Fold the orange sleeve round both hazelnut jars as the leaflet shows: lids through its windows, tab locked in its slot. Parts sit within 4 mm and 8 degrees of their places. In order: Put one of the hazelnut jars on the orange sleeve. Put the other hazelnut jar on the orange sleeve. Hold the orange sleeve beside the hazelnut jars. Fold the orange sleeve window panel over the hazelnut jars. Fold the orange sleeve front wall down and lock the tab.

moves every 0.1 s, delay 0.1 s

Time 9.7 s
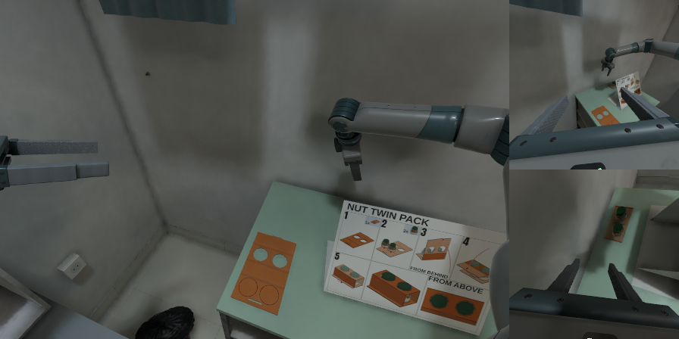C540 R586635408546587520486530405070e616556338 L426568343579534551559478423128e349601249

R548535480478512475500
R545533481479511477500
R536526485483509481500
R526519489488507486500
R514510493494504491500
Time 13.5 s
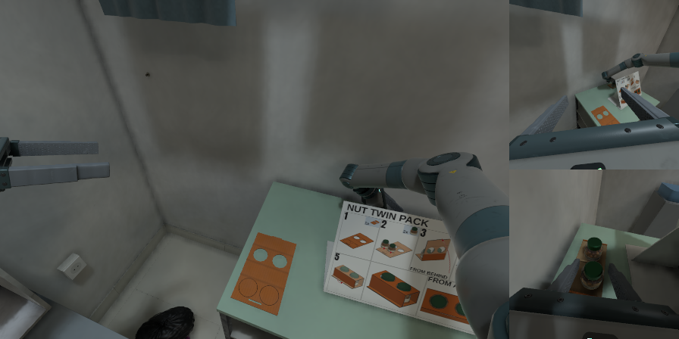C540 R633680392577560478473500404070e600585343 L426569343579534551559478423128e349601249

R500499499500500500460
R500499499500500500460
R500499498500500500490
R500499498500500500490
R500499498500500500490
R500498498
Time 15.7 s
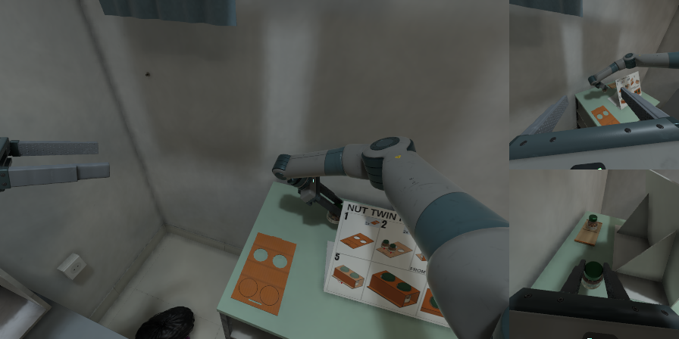C540 R572669396578560485481500402043e570583354 L426569343579534551559478423128e349601249

R436498451500495501500e462487508
R443499442499495500500e464487506
R449501436499495500500e469494503
R453502432499495500500e465495502
R455503430499496500500e463502499
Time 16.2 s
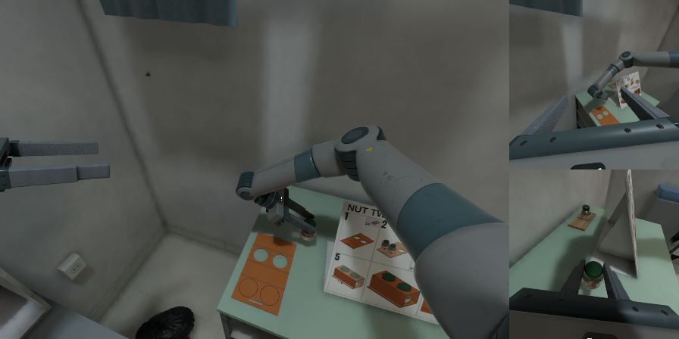C540 R545669376579560493490501400043e556578357 L426569343579534551559478423128e349601249

R454503430499497500500e460506497
R453504431499497500500e452506495
R452505433499497500500e447507492
R455507438500497500500e447511489
R459510446e454517486
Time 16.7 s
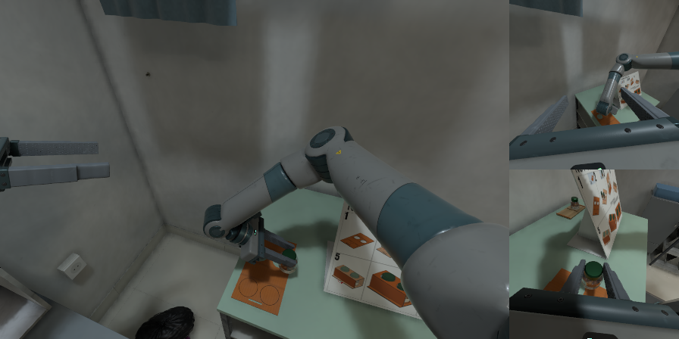C540 R524670348580560498497500400043e538579357 L426569343579534551559478423128e349601249

R471512460500499501500
R482512475
R492508488
hold
hold
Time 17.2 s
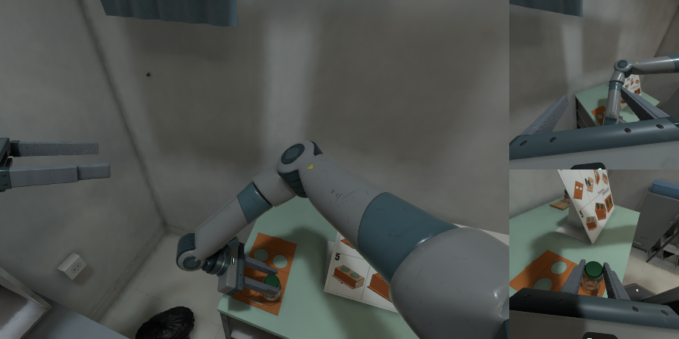C540 R512675333580560499499500400043e525585352 L426569343579534551559478423128e350601249

hold
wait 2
R503500500
hold
R503500500
hold
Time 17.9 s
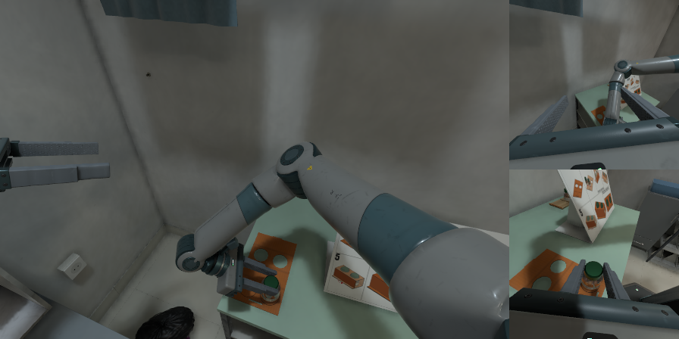C540 R512676333580561499499500400043e525585352 L426569343579534551559478423128e350601249

hold
R501503500
R501507500
R500511500
R500514500
R500512500
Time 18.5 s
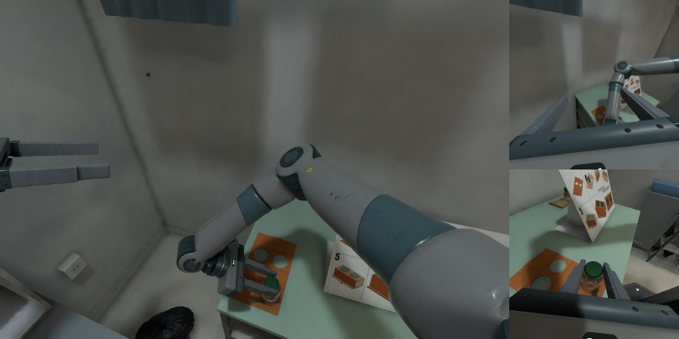C540 R512678333580560499499500400043e525587352 L426569343579534551559478423128e350601249

R501509500
R501504500
hold
R501500499500500500500
hold
hold
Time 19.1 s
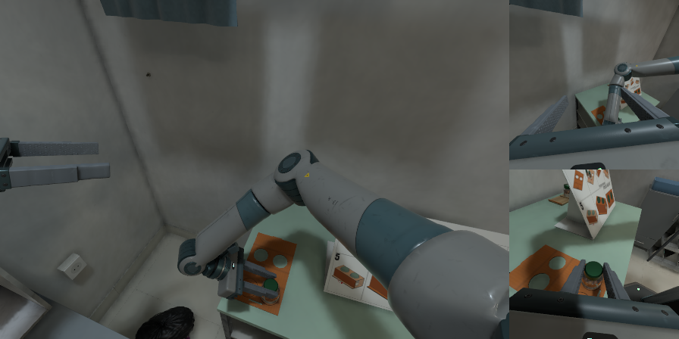C540 R512681333580560499499500400043e524589351 L426569343579534551559478423128e350601249

R501500499500500500527
hold
hold
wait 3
R499497500
R494494500
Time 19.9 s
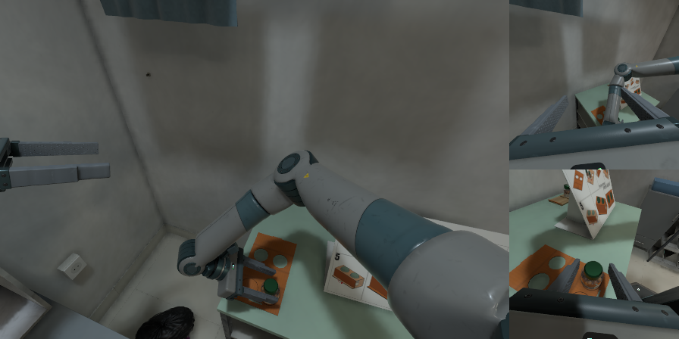C540 R512682333580560499499500400070e524590350 L426569343579534551559478423128e350601249

R487487501
R481478503
R487473511
R502473523500501500500
R522478537e522475514
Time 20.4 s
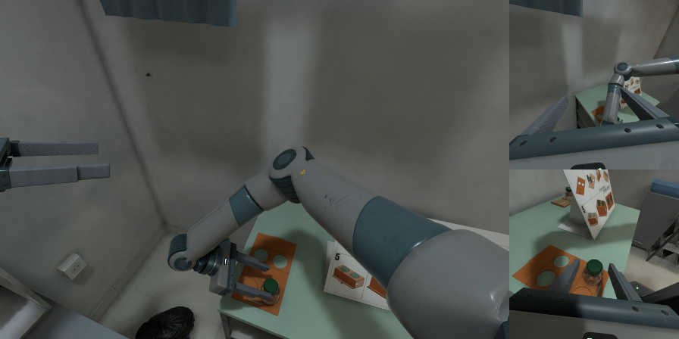C540 R506676335580560499499500400070e521586351 L426569343579534551559478423128e350601249

R539483550500502500500e536476516
R550488558500502500500e543476516
R554490562500503500500e545481513
R554491563e543482510
R553491563500502500500e540485507
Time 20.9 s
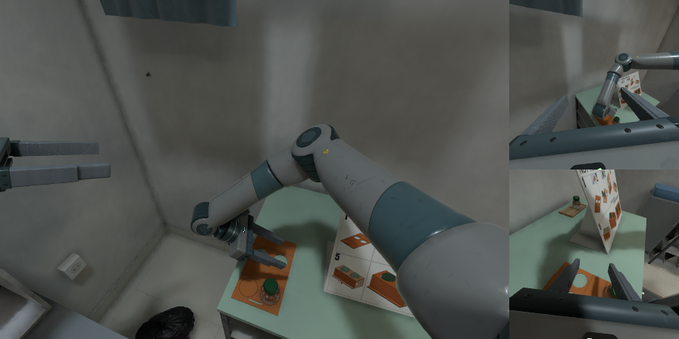C540 R521669355580560497496500400070e535576357 L426569343579534551559478423128e350601249

R553492563501502500500e536487505
R555493563501503501500e532490504
R557494561501503501500e528493503
R560495557501503501500e526496502
R565497550501503500500e527499500
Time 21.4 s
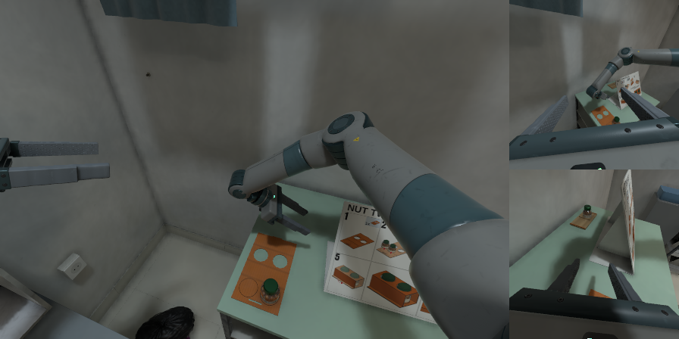C540 R544666381579561493491500400070e551571359 L426569343579534551559478423128e349601249

R569499543501503500500
R574500533501503500500
R579502523500503500500e545509493
R582503512500503500500
R584504504500503500500
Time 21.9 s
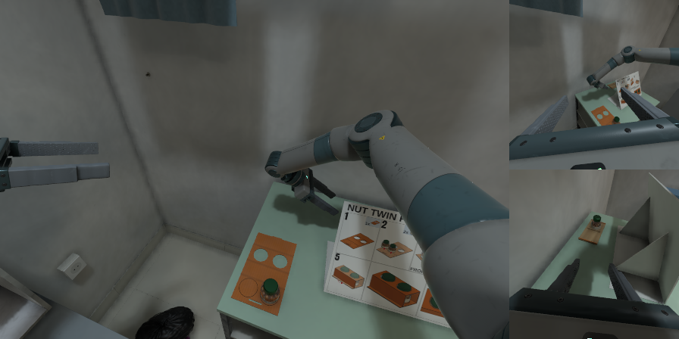C540 R573665399578561489486500401070e566570358 L426569343579534551559478423128e349601249

R583504498501502501500e555504486
R583505492501502500500e557505481
R583505488501502500500e554503480
R582504485
R580504484500502500500e549503475
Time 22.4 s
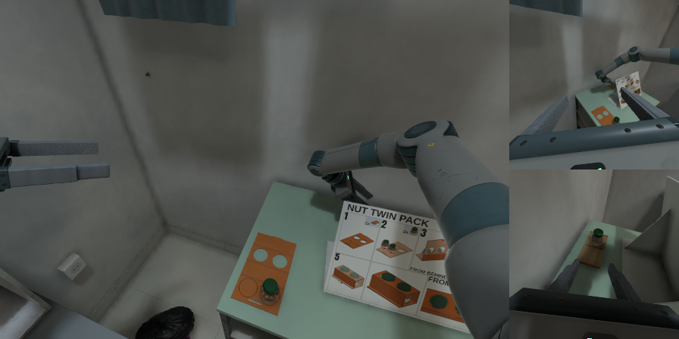C540 R608668398578561485482500402070e590572351 L426569343579534551559478423128e349601249

R577504483
R568503484
R553502487501501500500
R533500491
R516499495
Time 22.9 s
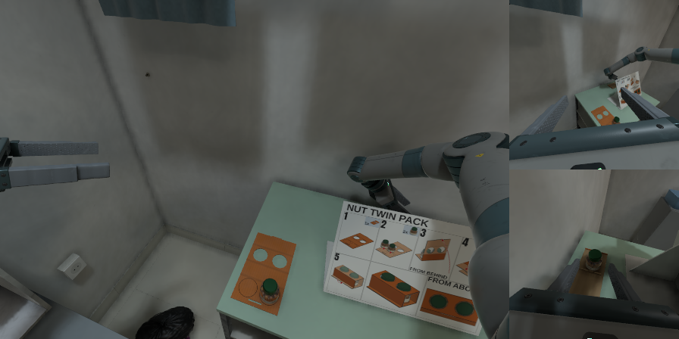C540 R638670392577562484480500402070e608573341 L426569343579534551559478423128e349601249

hold
hold
hold
hold
hold
hold
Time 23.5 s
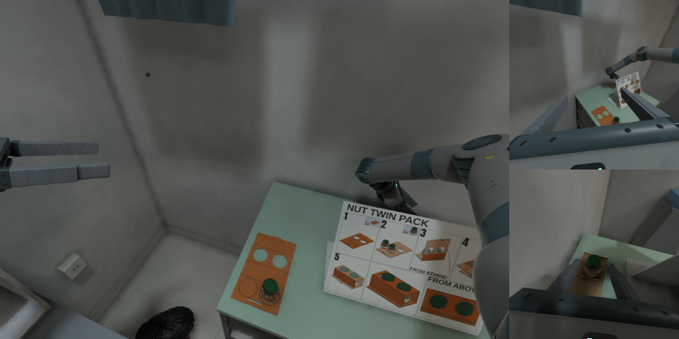C540 R643670391577562484479500402070e611572340 L426569343579534551559478423128e349601249

R498498498
R497498498
hold
R499498499
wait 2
R504502498
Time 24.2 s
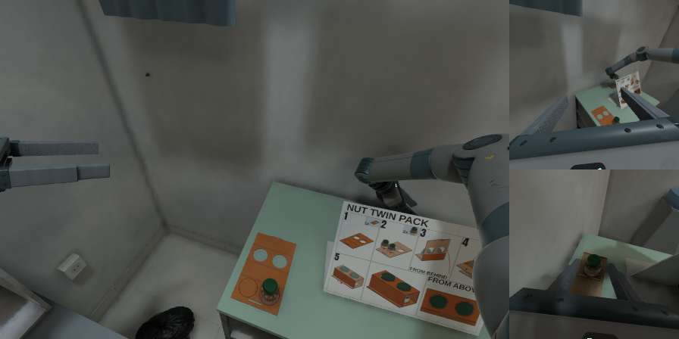C540 R642670391577562484479500402070e611572340 L426569343579534551559478423128e349601249

R510506497
R519514495
R526519493
R528521493
R526519493
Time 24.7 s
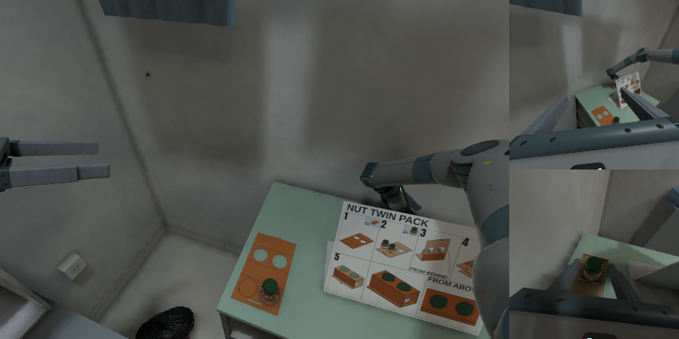C540 R649675389577562483479500402070e611575339 L426569343579534551559478423128e349601249

R519514495
R512508496
R506503498
hold
hold
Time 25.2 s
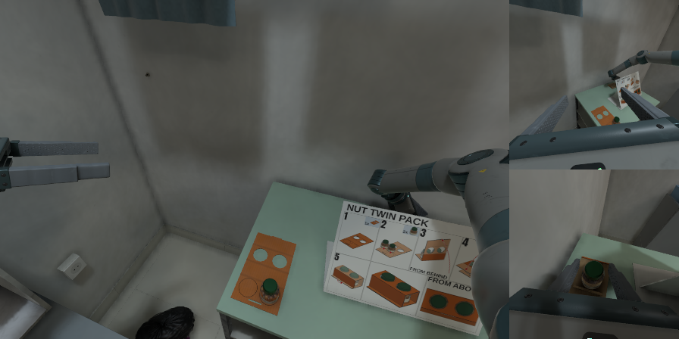C540 R655680388577562484479500402070e611579337 L426569343579534551559478423128e349601249

hold
R500499499500500500460
R499499499500500500460
R499499498500500500460
R499499499500500500490
R499499499500500500490
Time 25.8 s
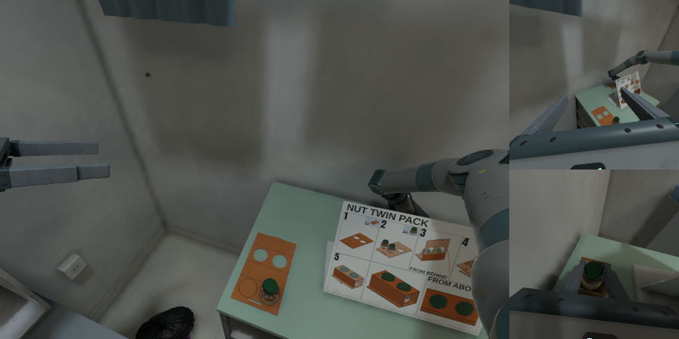C540 R656680388577562484479500402043e611580338 L426569343579534551559478423128e349601249

R499499499500500500490
R499498499
R499495499
R499490499
R497481499
R492475500
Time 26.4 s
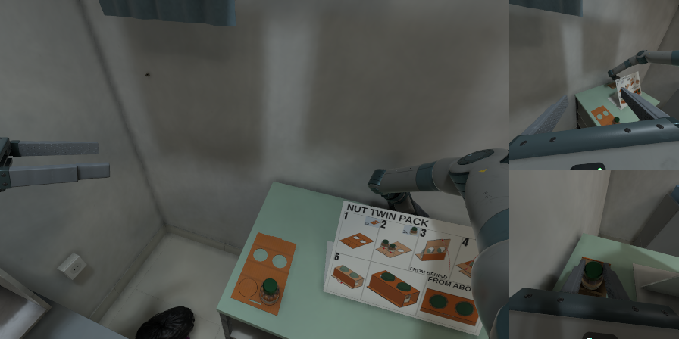C540 R655680388577562484479500402043e612579337 L426569343579534551559478423128e349601249

R478473503500499500500e500482505
R463475507500498500500
R445479512500497500500
R432484515499497500500
R425487517500496499500
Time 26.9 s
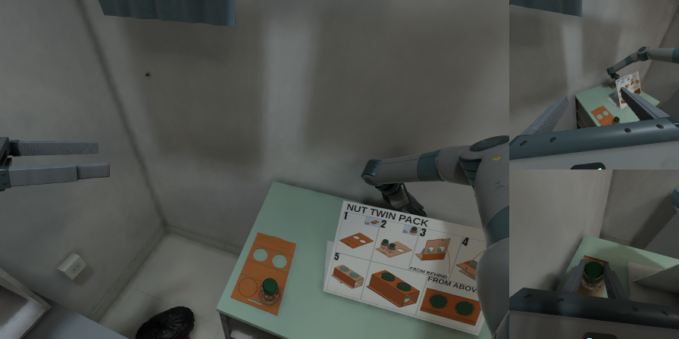C540 R645670391577562486482500402043e612572339 L426569343579534551559478423128e349601249

R423488517500496500500e458499525
R423489515500495500500
R423490514500495500500
R422491510500495500500
R421493506500495500500
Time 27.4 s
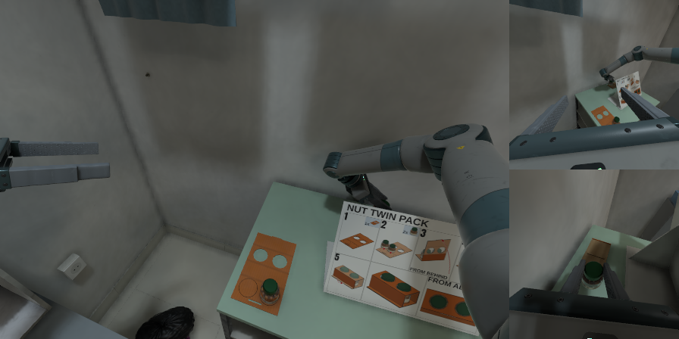C540 R613666398578562491488500401043e597571348 L426569343579534551559478423128e349601249

R421495500500495500500e453505516
R422497494500495500500e452505515
R424499486500495500500e453505513
R425500479500495500500
R427501472500495500500
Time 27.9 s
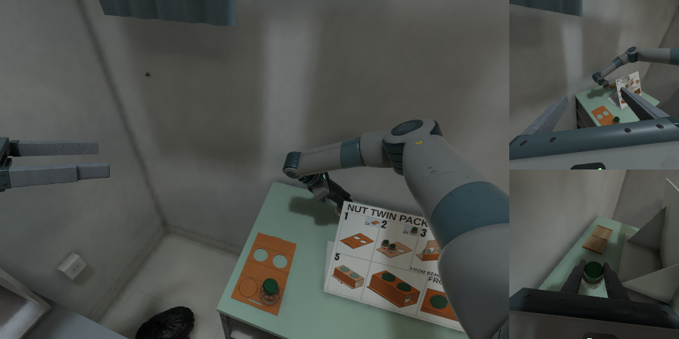C540 R580664399579562497496500400043e579572355 L426569343579534551559478423128e349601249

R429503467500496500500
R432504462500496500500e456512504
R434505458499497500500e448504505
R436505456500497500500e447503503
R437506453500497500500e445504501
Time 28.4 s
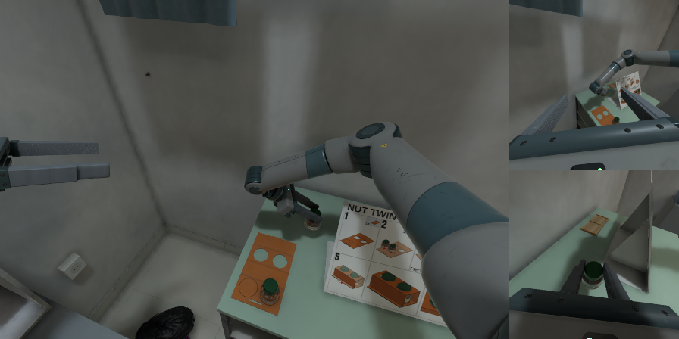C540 R550666386579562502503500400043e562576357 L426569343579534551559478423128e349601249

R438506451500497500500e444504498
R440507449499497500500e444507495
R441506448e442505493
R443507447499498500500e440506489
R444507446500498500500e440508486
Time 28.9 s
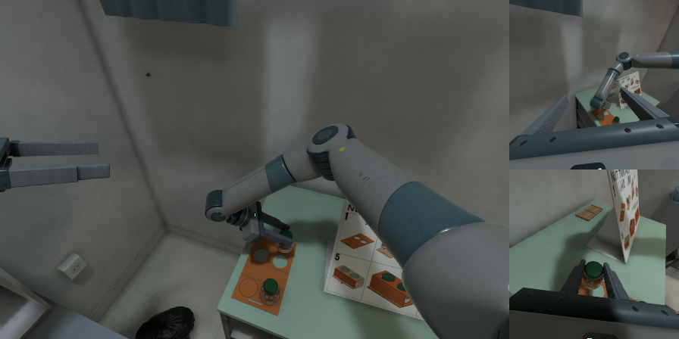C540 R523669366579561506507500400043e539577357 L426569343579534551559478423128e350601249

R445507446500498501500e445512483
R450510450500498501500e448517480
R457511457e450510480
R470512469e461507483
R482511481e472506487
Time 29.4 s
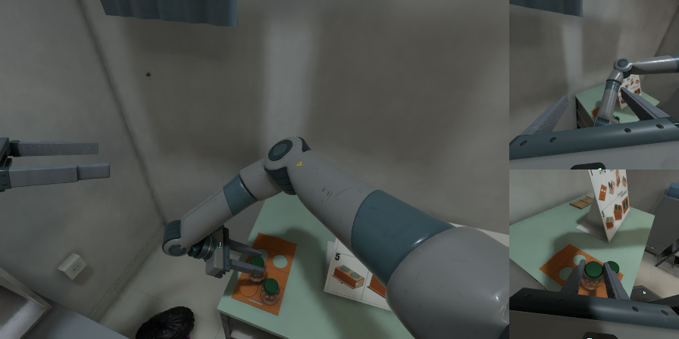C540 R500673345579561508510500401043e516582350 L426569343579534551559478423128e350601249

R492507491
R499504496
hold
hold
hold
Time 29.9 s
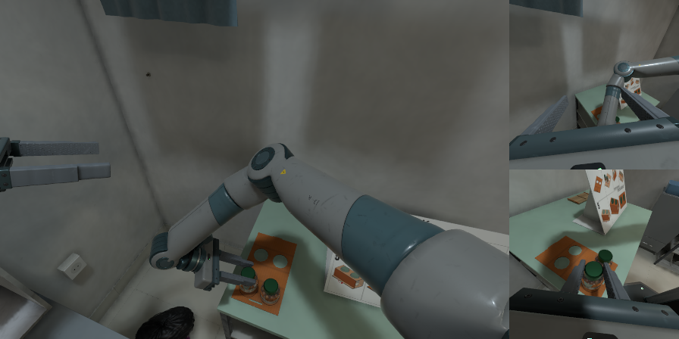C540 R495676340578562508510500401043e509583347 L426569343579534551559478423128e350601249

hold
hold
hold
R503499500
hold
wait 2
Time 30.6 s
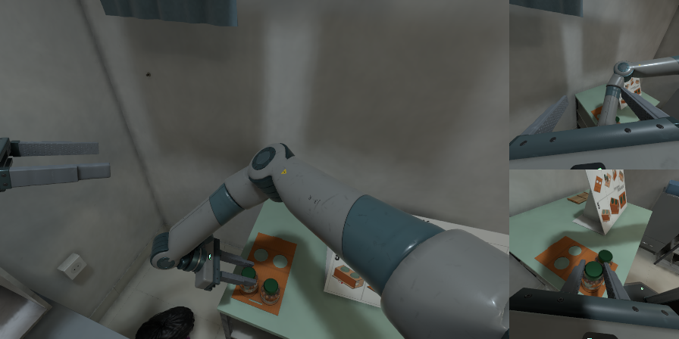C540 R496676340578562508510500401043e510583348 L426569343579534551559478423128e350601249

hold
R501503499
R501507499
R501512498
R500514499
R500512499
R501508499
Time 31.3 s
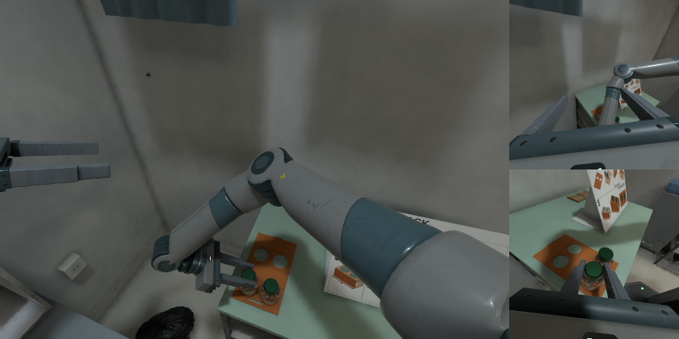C540 R496680340578562508510500401043e509586346 L426569343579534551559478423128e350601249

R502504499
hold
hold
R502500499500500500525 L502501502500500500460
L503503505500500500460
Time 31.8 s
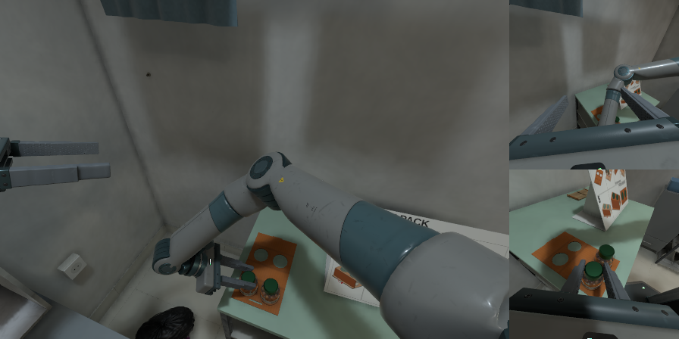C540 R496682340578562508510500401043e509587346 L426569343579534551559478423128e350601249

L504506511500500500460
R500499500 L505508515500500500460
R497496499 L505510519
R492492498 L505511520
R485483497 L505512521
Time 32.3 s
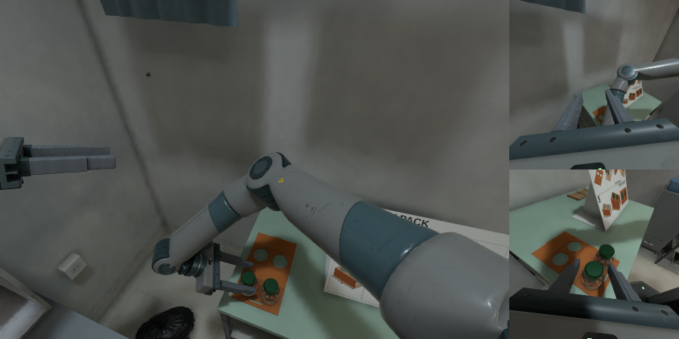C540 R495682340578562508510500401068e509587346 L427572349579534551559477423055e352603252

R479475497 L505512521
R478466497 L505511521
R482462498e486476501 L505510520
R489465498e487472502 L505508515
R495472498e489470502 L505506511
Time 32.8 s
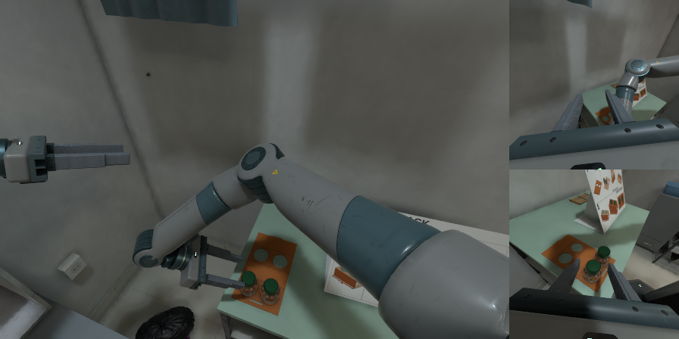C540 R487670339578562508510500401068e504581345 L429578358579534550559477423055e356605258

R499483499e490479500
Re494490499 L502501502
hold
hold
R502499499
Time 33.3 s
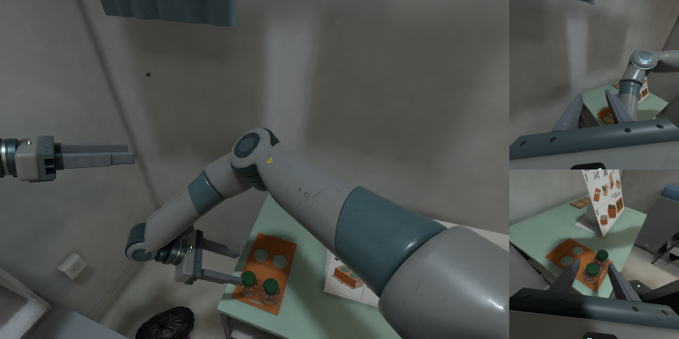C540 R486665339578562508510500401068e501573346 L429579360579534551559477423055e358606260

hold
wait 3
L503498498
L503497498
hold
L502498499
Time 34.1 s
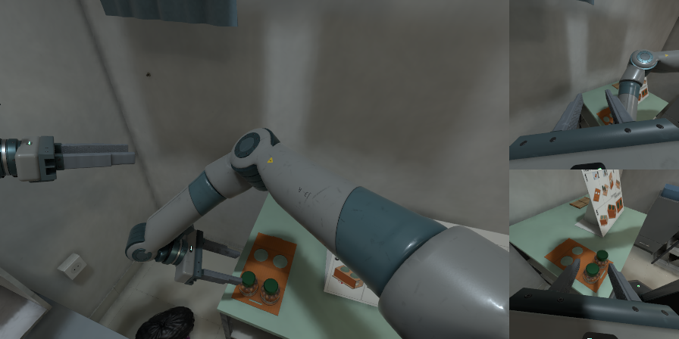C540 R486664338578562508510500401068e501573346 L429579360579534551559477423055e358606259

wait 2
B500501498
B498505489
B495511476
R501499499 B492518462
B490523451
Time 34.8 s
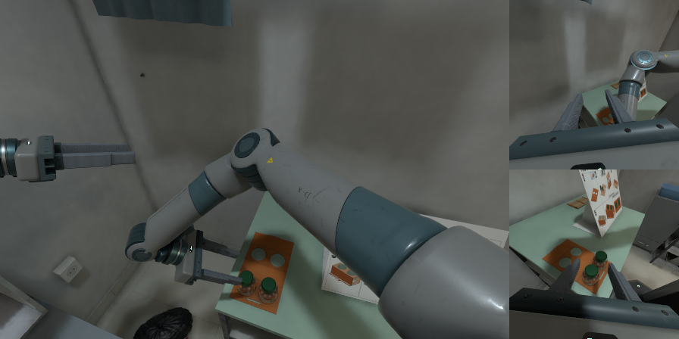C540 R486665338578562508510500401068e501573345 L429579360579534551559477423055e357605259

B489528441
B488532432
B487535426
B486537423
B486537422
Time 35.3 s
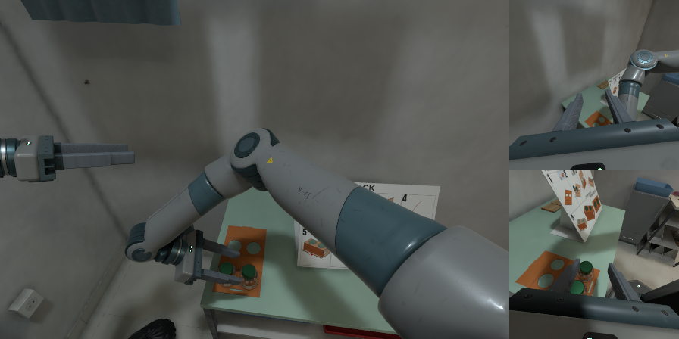C540 R486664339578562508510500401068e501573346 L429579360579534551559477423055e357606259

B486536423
B487533428
B488530436
B490526445
B492521456
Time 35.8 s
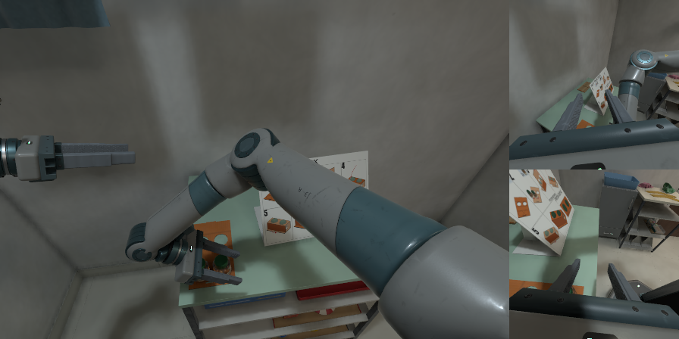C540 R486664339578562508510500401068e501573346 L430579360579534551559477423055e358606260

B494514468
B496508482
hold
hold
hold
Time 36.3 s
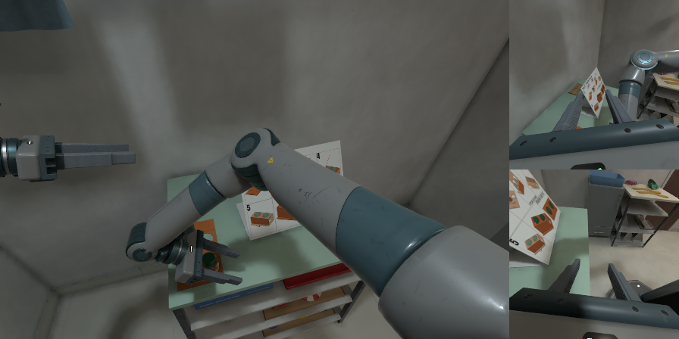C540 R486664339578562508510500401068e502573346 L430579360579534551559477423055e358605260

hold
hold
R499501507498496501472
R496505516496492503500
R491510532492484506500
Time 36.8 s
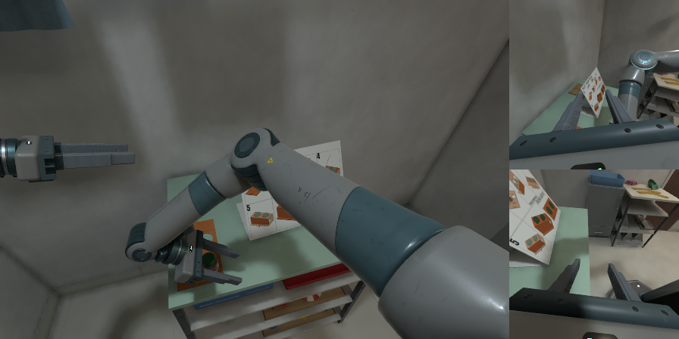C540 R486665339578562509511500401059e501573346 L430579360579534551559477423055e358606260

R486515543488478508500
R480518551485472510500e506496504
R476520552484469511500e508496505
R472521550484468512500e509497505
R470521546484468513500e512500506
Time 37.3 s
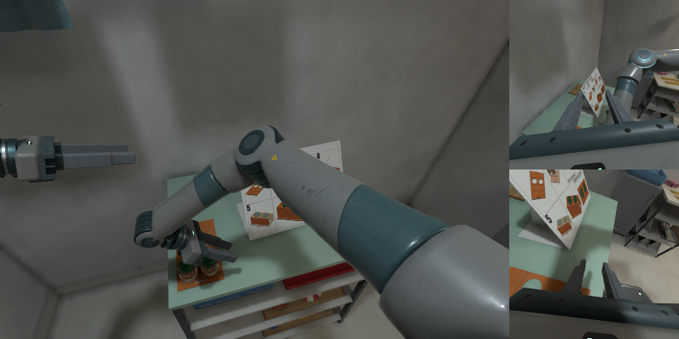C540 R479671356566572519542486410040e504572347 L430579360579534551559477423055e358606259

R468519542484468513500e510502505
R466518537483467513500
R465517532483467513500
R465516527483467513500
R466514522484468513500
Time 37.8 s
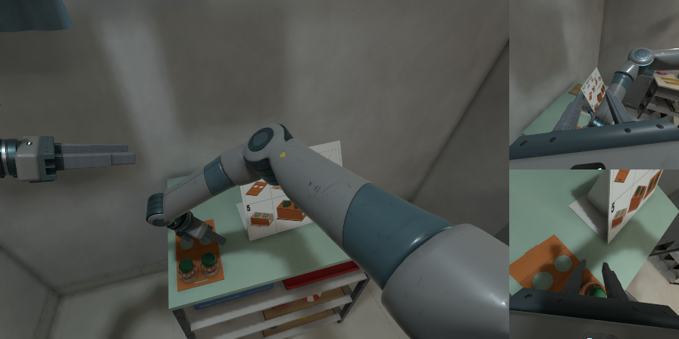C540 R466680374541588525580478444040e508573349 L429579360579534551559477423055e358606259

R466512517484468513500 L502500499
R468510512484468513500 L502508497500501501500
R469507508484468512500 L503520494501502502500
R472505503484468512500e504513499 L503540490502504503500
R475502500485471512500 L503558486502506504500
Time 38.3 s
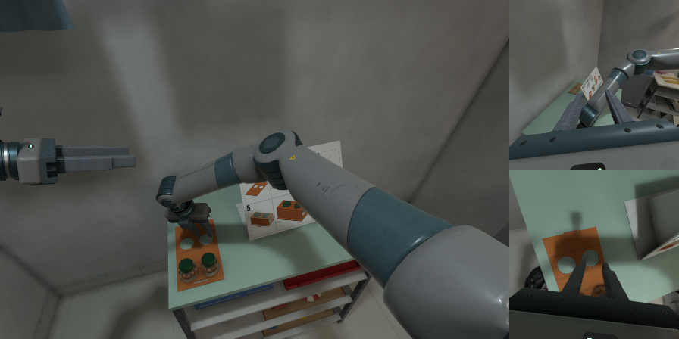C540 R452685382516598515599486491040e513578350 L430582359579535550559478422055e358607258

R482500499488476510500 L503572483502507505500
R488499498491483507500 L502579482503508506500
R494499498495490504500 L503581482503508507500
R498499499 L502582482503508507500
L502582484502508507500
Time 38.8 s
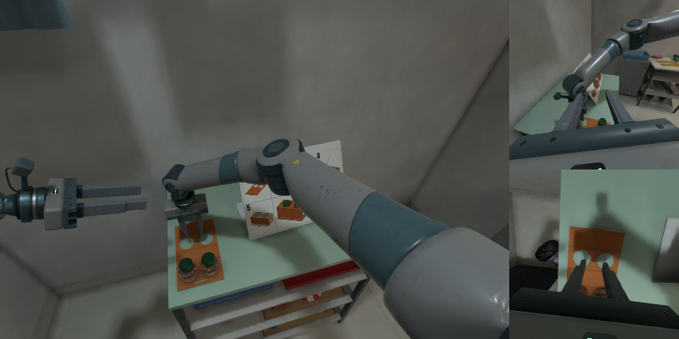C540 R444685382501600501597499525040e514581350 L430610353581538544552485416055e361618247

L502583485502508506500
L503583488502508506500
L504583489502507506500e522523492
L506583491503507506500
L507583493503507506500
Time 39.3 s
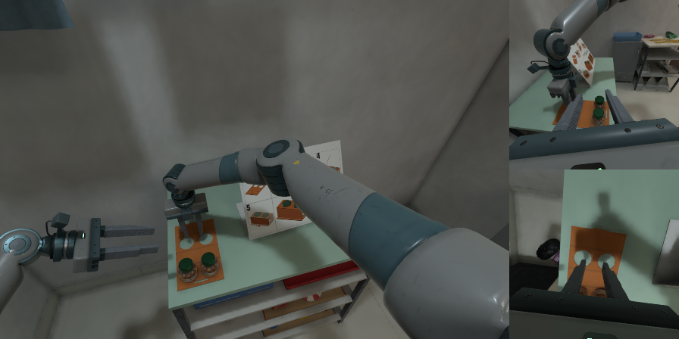C540 R443686382500600500597500526040e514581350 L430646348583543536543493410055e367629239

L509581495502507506500
L509575497502506506500
L509561498501505506500
L507544499
L504524499501501503500
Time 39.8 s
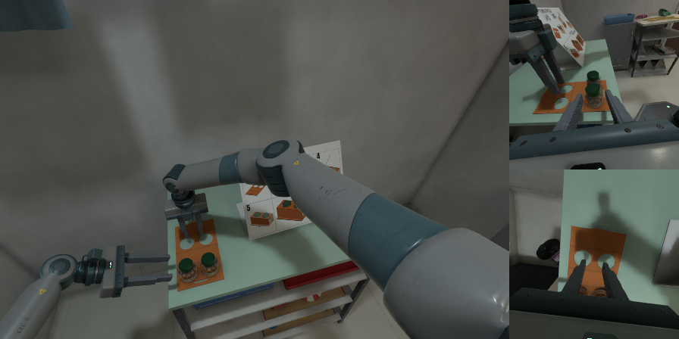C540 R443686382500600500597500526040e514581350 L433679346583548529534499406055e377636241

hold
L501502499
hold
hold
hold
